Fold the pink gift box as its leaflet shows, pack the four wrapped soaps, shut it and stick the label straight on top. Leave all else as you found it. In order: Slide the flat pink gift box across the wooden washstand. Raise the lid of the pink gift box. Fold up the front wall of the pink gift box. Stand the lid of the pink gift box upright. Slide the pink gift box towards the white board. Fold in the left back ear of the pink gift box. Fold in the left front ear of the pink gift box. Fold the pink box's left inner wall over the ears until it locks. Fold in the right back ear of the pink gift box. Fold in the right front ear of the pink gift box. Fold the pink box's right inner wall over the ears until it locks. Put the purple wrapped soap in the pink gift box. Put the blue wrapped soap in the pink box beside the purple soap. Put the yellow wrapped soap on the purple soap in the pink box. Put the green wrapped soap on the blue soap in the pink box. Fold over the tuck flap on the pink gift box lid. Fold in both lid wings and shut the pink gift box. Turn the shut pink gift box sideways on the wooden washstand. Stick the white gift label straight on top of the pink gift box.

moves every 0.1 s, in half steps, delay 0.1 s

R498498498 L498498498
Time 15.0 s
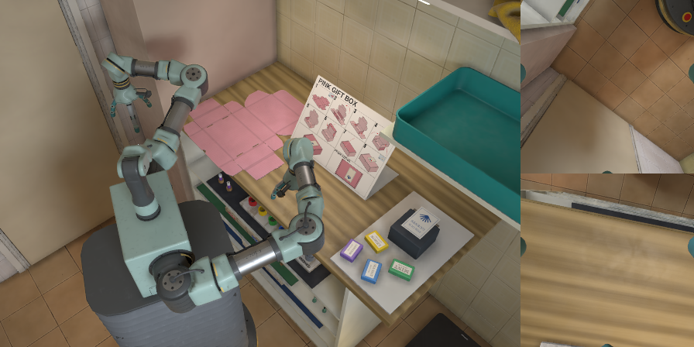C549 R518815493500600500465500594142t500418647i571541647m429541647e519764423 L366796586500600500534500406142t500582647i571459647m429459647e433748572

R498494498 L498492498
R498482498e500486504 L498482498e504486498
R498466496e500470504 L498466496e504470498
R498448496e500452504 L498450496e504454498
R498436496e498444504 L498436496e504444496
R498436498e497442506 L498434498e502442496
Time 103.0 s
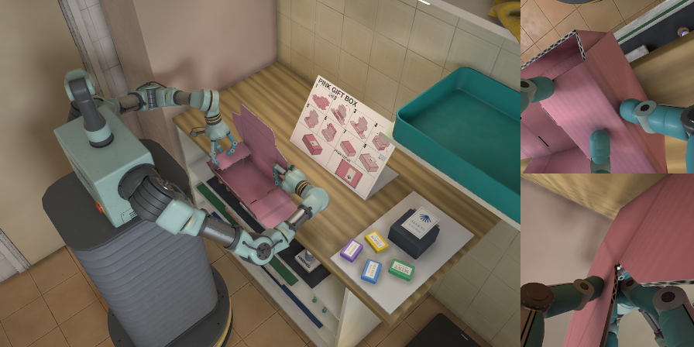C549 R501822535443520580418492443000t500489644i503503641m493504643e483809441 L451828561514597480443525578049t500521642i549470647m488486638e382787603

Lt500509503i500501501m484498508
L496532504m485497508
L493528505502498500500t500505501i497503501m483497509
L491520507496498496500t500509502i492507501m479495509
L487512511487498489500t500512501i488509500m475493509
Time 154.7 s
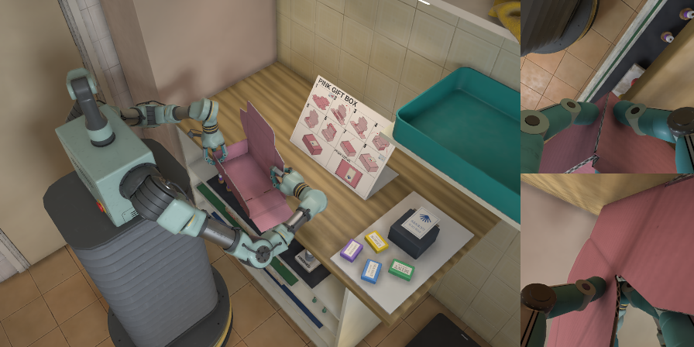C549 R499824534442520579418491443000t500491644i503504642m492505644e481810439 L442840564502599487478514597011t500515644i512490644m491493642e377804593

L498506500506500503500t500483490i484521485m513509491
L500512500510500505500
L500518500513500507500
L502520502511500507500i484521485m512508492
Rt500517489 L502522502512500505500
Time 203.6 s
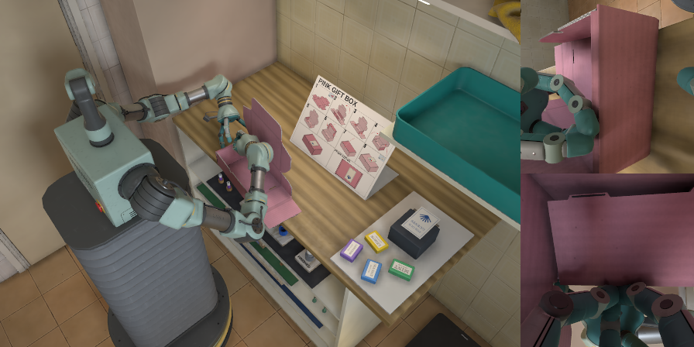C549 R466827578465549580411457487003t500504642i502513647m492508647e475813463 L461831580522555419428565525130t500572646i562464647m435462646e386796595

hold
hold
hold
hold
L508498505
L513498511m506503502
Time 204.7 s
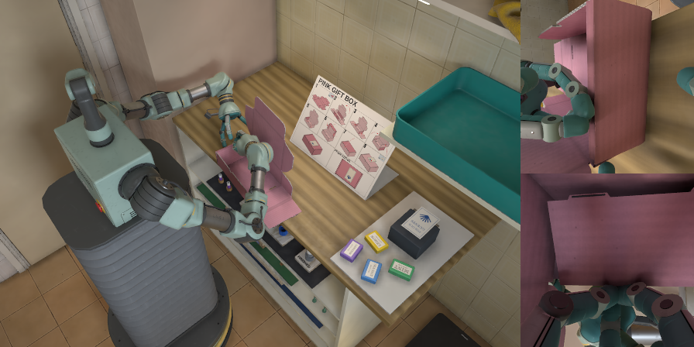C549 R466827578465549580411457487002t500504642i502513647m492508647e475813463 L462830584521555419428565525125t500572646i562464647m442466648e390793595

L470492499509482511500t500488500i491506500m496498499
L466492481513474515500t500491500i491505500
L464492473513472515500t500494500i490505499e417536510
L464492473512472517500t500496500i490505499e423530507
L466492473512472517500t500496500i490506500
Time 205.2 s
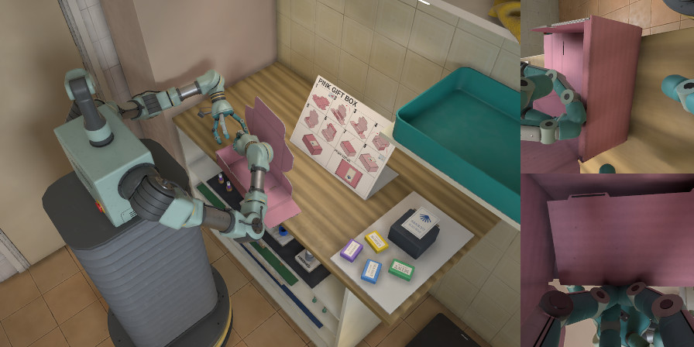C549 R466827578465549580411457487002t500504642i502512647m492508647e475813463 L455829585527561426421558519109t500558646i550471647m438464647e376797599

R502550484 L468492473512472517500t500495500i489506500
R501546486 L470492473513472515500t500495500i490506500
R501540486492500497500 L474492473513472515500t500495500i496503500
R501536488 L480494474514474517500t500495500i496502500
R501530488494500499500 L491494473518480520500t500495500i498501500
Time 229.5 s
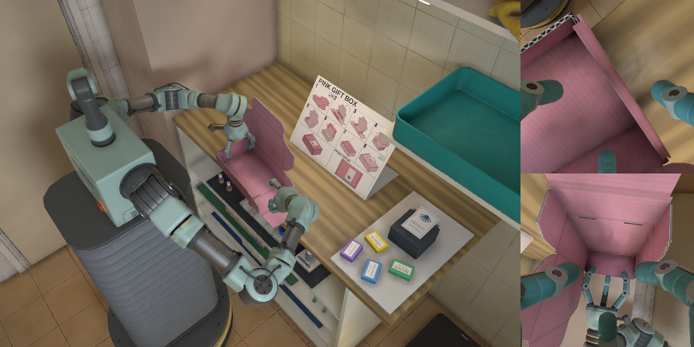C549 R502817500467558575406475478055t500464647i531518647m470518647e484786396 L463831570494599509449489586085t500550647i544475647m457475647e403782593

R553542511497494490500 L504578500
R539550550497496492500 L502554500e493548467
R527554577499496492500 L498532502
R520554584499498492500 L496524502
R517548576499498494500 L494524501
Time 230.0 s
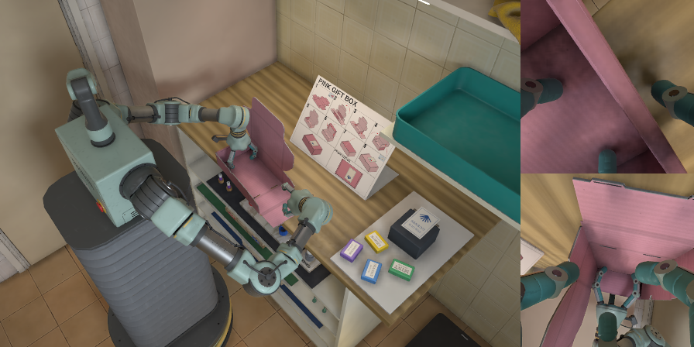C549 R513827505468561573405481475055t500464647i531518647m470518647e486792406 L465843570495599509449490586084t500550647i545476646m458476646e401794586

R516538564497498494500 Li498498501m498498501
R510524539 Li498498502m497497502
hold
Li497497502m496496502
Li496497502
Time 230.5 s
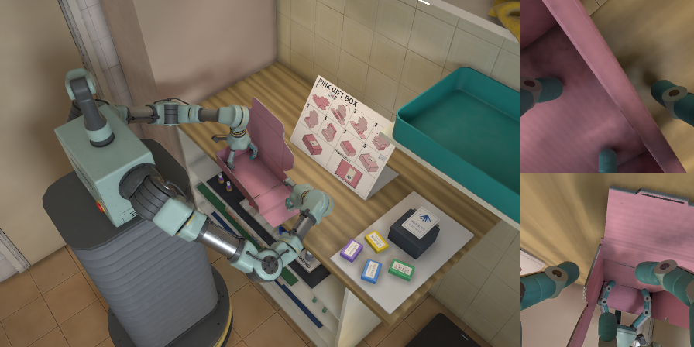C549 R515833515469563571405484473055t500464647i531518647m470518647e488797419 L465843570496600507449492586084t500550647i546476645m459477646e401795585

Lm495495502
R500498502 Li496496503m495495502
Li496496503m494495502
Re497510508 Li495495503m494494502
Re487524515
Re478538524
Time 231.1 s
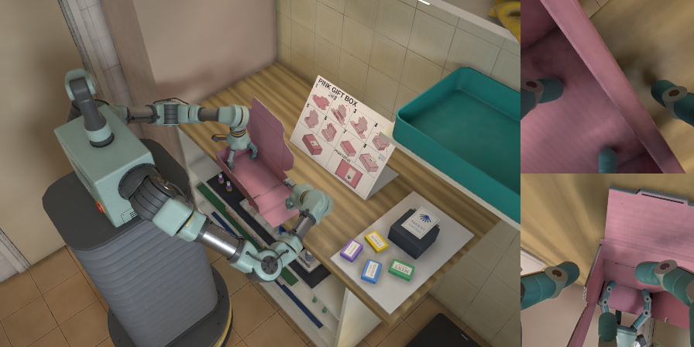C549 R515833515470563572405484474055t500464647i531518647m470518647e488798419 L465843570496600507450492586084t500550647i545476647m458476646e401794586

Re473544532 Lm493494502
Re473546536 Li495495501m493493501
Re472544540 Lm492493501
Re472542544
hold
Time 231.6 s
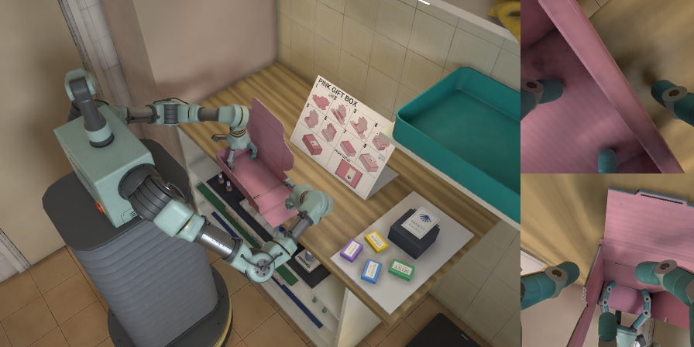C549 R515833515470563572405484474055t500464647i531518647m470518647e483806425 L465843570496600507450492586084t500550647i545475647m458476647e401794586

Re488518523 Lm491493501
Li494495501
hold
Lm491492501
Lm490492501
hold
R495502512 Li494495501
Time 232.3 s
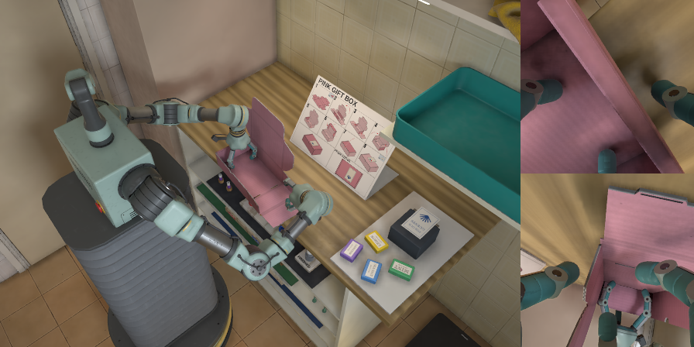C549 R515833515470563572405484474055t500464647i531518647m470518647e480810430 L465843570496600507450492586084t500550647i544475647m458475647e401795586

R492506525500498500500
R483510547500496500500 Lm489492501
R480514560500494500500
R471510547497504506500 Li494495501m489491501
R466500519495518514500
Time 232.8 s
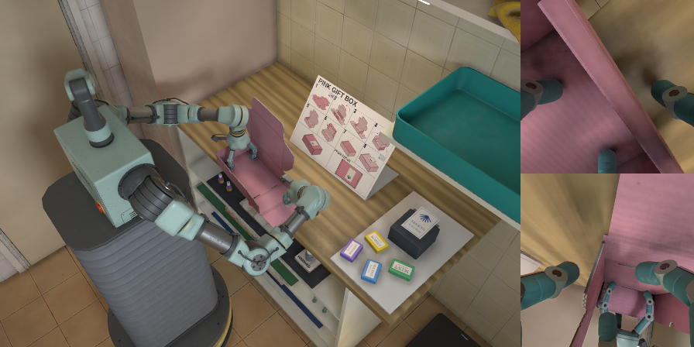C549 R512835523468563571406484471055t500464647i531518647m470518647e480812434 L465843570496600507450492586084t500550647i544475647m457475647e401795586

R463492492492532521500
R461488484490538523500 Lm488491500
R465488489490540521500
R466490497488540519500e473516471 Li493496501m488491500
R468492503488540517500e474516479
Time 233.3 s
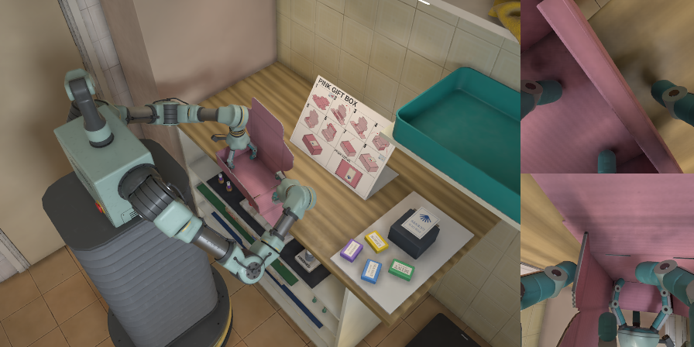C549 R505834522476564573405470495056t500464647i531518647m470518647e475815429 L464843570496600507450492586085t500550647i544474646m457475646e401795586

R463492507486540517500e477514488 Lm488492500
R459492512486540519500
R452490518484538521500t500502499
R447488531482532520500 Lm487491501
R439486546478524518500
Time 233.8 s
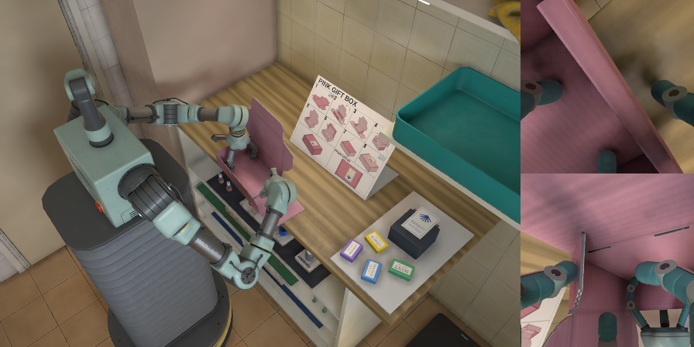C549 R497832524489569571413459526056t500463647i531518647m470518647e470818426 L464843570496600507450492586085t500550647i544474646m457475646e401795586

R442490565483516510500e514502566
R450494578490510503500t500503500e499512578
R466502585501506494500e480524582
R484504587507506487500e468526579
R503508579512506483500e461528567 Li494497502
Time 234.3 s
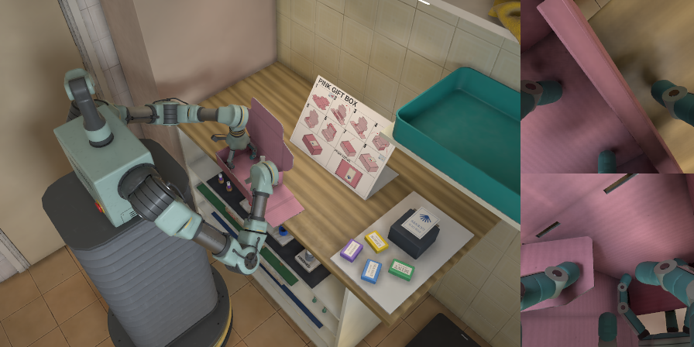C549 R486831538493575566418458538055t500465647i531518647m470518647e471819438 L464843570496600507450492586085t500550647i544474646m457475646e401795586

R516508564514508483500
R513506529509504491500 Lm487491501
R499500492498500502500
R491492449489494513500t500499500 Lm491494500
R494488417486492519500
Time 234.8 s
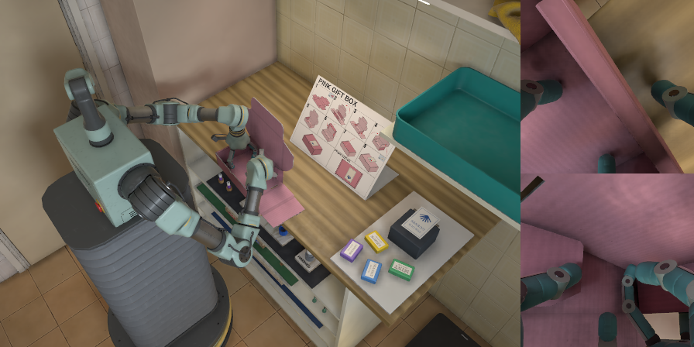C549 R487832547500571570416462539054t500467646i531518647m470518647e465823447 L465843570496600507450492586089t500550647i544474647m451471647e401795586

R516490399492490517500t500498500e534472413 Li494497501m496497500
R540496395501490508500e517480403 Lm498499501
R556500395510488501500e499484401 Lm500500501
R560500395515486495500e494484399 Lm502501501
R553492407512494503500e498478411 Lm504501501
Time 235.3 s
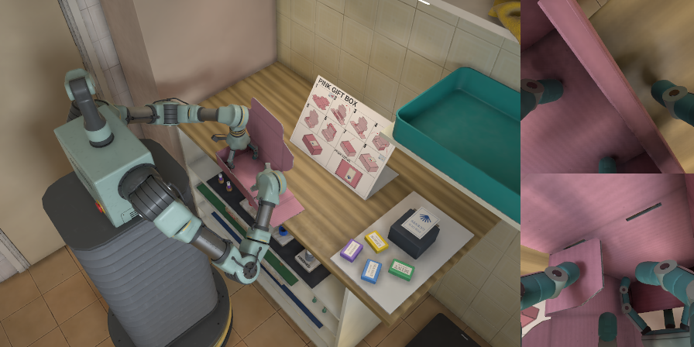C549 R493831526489572568417456533055t500465646i531518647m470518647e471818430 L465843570496600507450492586091t500550647i544475647m448470647e401795586

R543486424506506519500e511470431 Lm505502501
R536478437499518534500e521464446 Lm506503501
R532474441496522542500 Li493495501m508503501
R522474442496524542500 Lm509504501
R507478444496522542500 Li492494501m510505501
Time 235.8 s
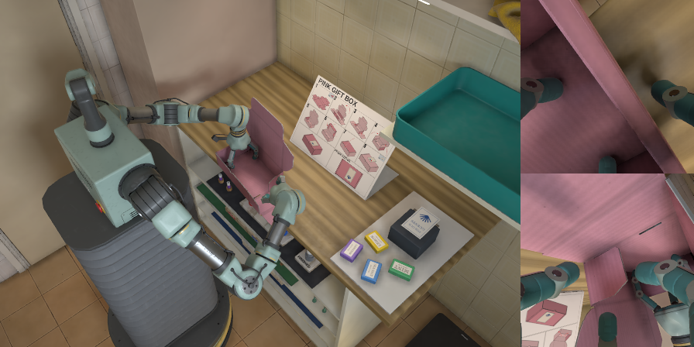C549 R502828510482568571428441537055t500465646i531518647m470518647e473812415 L465843570496600507450492586091t500550647i545476647m449471646e401795586

R485490450496522542500 Lm512505501
R466498459494522542500 Li491494501m513506501
R447504463494524542500 Lm514507501
R437508466496524542500e463496448 Li490493501m515507501
R433510467496524542500e457500450 Lm515507501
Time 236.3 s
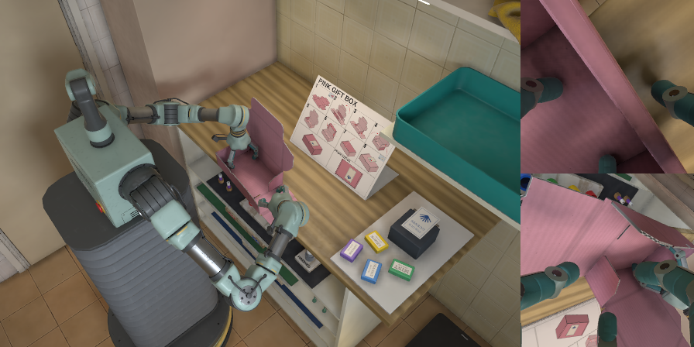C549 R496827500474564573457425550055t500465646i531518647m470518647e473806403 L465843570496600507450492586089t500550647i545476646m452472646e401795586

R433510469496522542500e456502454 Lm514507500
R431510483496520540500 Li490493501
R430508501497516534500 Li489492501
R433504528498512522500
R441502549
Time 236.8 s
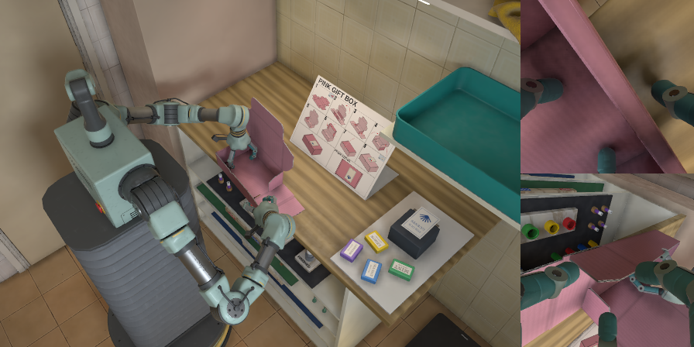C549 R482829496468558575487419557055t500465646i531518647m470518647e464806393 L465843570496600507450492586082t500550647i545476646m461477646e401795586

R459500548500502504500 Lm504502501
R479498530 Lm502501501
R493498511 Lm500500501
Li490492500m498500501
Lm497499501
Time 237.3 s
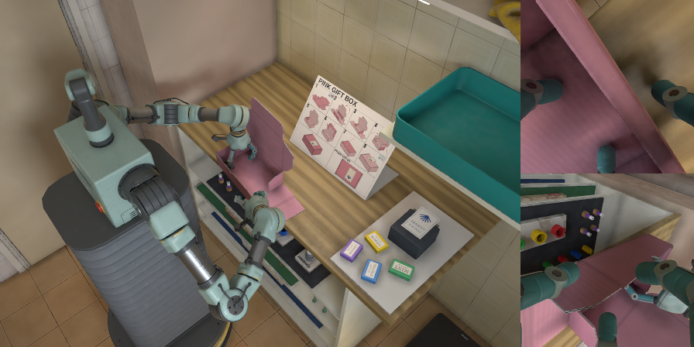C549 R475829502468557576491419558055t500465646i531518647m470518647e463810397 L465843570495600507450492586080t500550647i544475646m463478646e401794586

Lm496498502
Li491493501m495497502
R500500502 Li493495501m493496502
R502500502 Li494495501m492496502
Lm490495502
Li495496502m489494502
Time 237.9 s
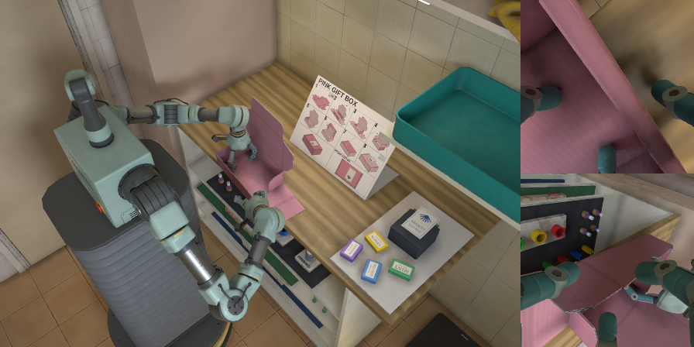C549 R475829502468557576491419557055t500465646i531518647m470518647e463810397 L465843570496600507450492586079t500550647i539471646m463478646e401795586

R500500502 Li496496502m488494502
Lm487493502
Li499499502m486492501
R503498506 Li500500502m484492501
R512498517e510508523 Li501501502m483491501
R527496533500498500500e522510540 Li501499502m484491501
R550494545502496498500e535510556 Li501499502m485491501
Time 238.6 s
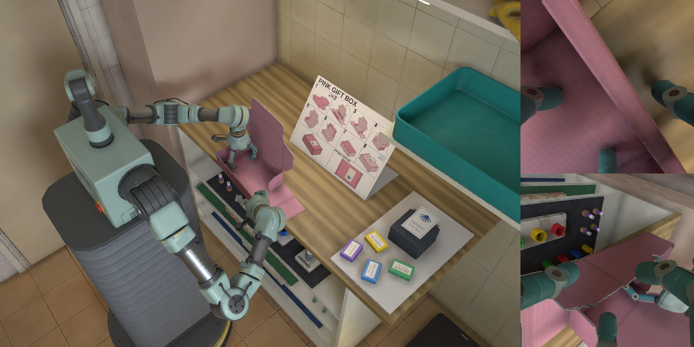C549 R477829504468557576491419558055t500465646i531518647m470518647e463810398 L465843570496600507450492586082t500550647i539471646m458476646e401795586

R563492554504494496500e546506569 Li502500502
R562494568505492492500
R543492580505490492500 Li503501502
R516490590505490490500 Li503501502m492495500
R487490591505488492500 Li504501502m495496500
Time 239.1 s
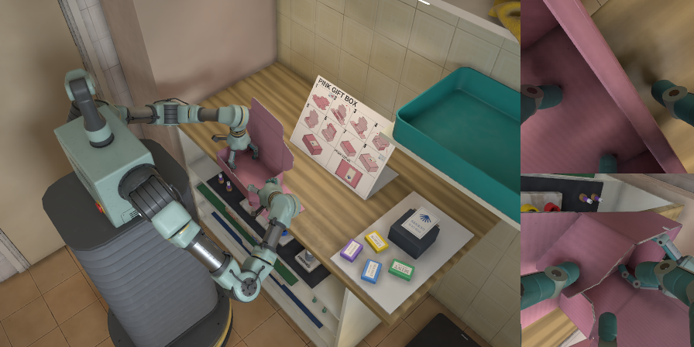C549 R487828517465556575485417554055t500464647i531518647m470518647e472812412 L465843570496600507449492586088t500550647i540472647m450472647e401795586

R460492587503486492500 Li505502501m497497500
R439496575501482492500e501520572 Lm499498501
R422500555499478492500 Li506503502m500499501
R414502536499476494500t500502500 Li506504502m501499501
R420504514499476494500 Lm502500501
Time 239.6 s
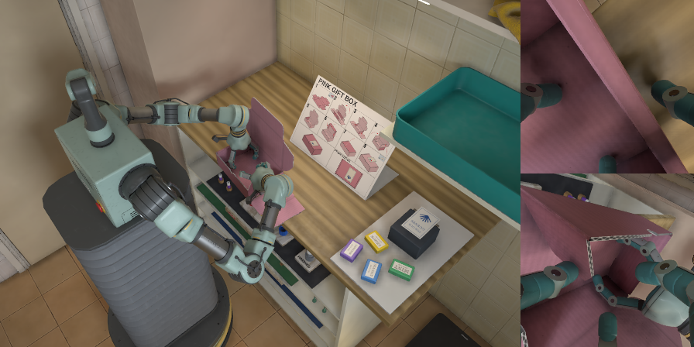C549 R477827532459557571473418551056t500464647i531518647m470518647e474815429 L465843570496600507449492586089t500550647i542473646m450472647e401795586

R441502504498482496500 Li506504502m503500501
R488500501500496500500 Li507504502m504501501
R534496499502510504500 Li507505502m505501501
R573494489501524506500 Lm507502501
R591492469501528506500e503490468 Lm508502501
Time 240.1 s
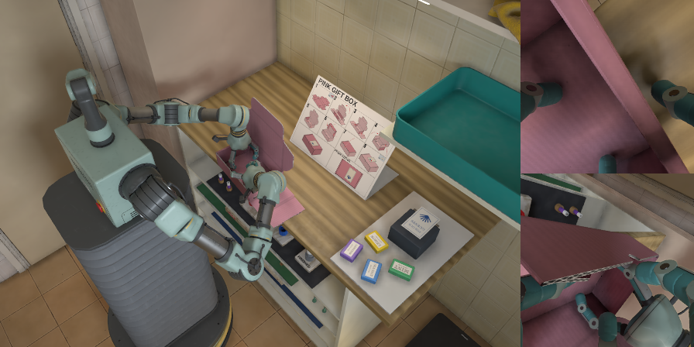C549 R472828533456557569470418549055t500465647i531518647m470518647e474816431 L466843570496600507449493585089t500550647i542473646m451472647e401795586

R586496442499526508500e499488446 Li507505501m508503500
R570494418499522508500t500506500i495497500m506496500e495482427 Li507505501m509503500
R550486400497514506500t500512500i490494500m510493500e497470409 Lm510503500
R537480389500510504500t500508500i492495500m507495499e493462401 Lm510504501
R525484384500506502500t500507498i491494497m510494496e486462398 Li507505502m510504501
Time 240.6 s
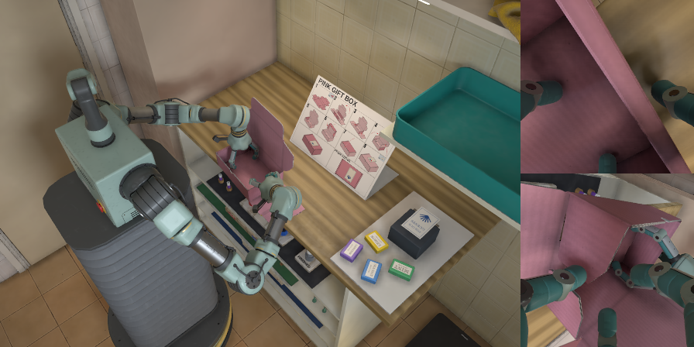C549 R489826519465556575483417553040t500473647i525515647m476514647e474812418 L466843570496600507448492585087t500550647i543474646m454473646e401795585

R511504385502508500500t500502500i497498500m503499500e462476398 Lm510504501
R492532393510516499500t500506498i493496497m508496497
R473556401516526498500t500499501i502501501m498501501 Lm510504500
R461572406522534498500t500503499i496498499m504498499
R458574410522536496500t500498501i502501502m497502502e320550447 Li508504501
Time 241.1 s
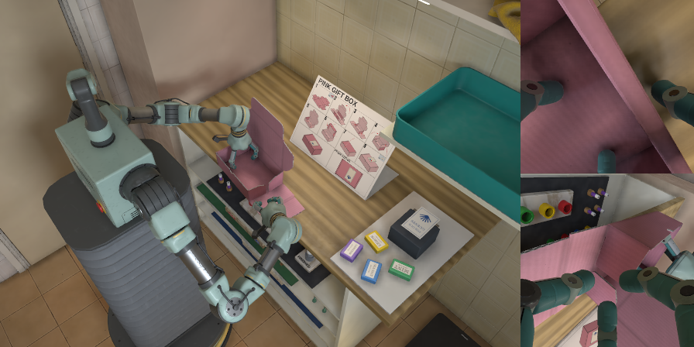C549 R489831496474550582489414549027t500478646i519511645m482510645e462810396 L466843569496600506448493585083t500550647i543475646m458475647e401795585

R461568420518534498500e334544470
R468554439514526497500 Lm504502500
R479532464 Li509504502m502501501
hold
R498500498500502500500 Li510504502m501500501
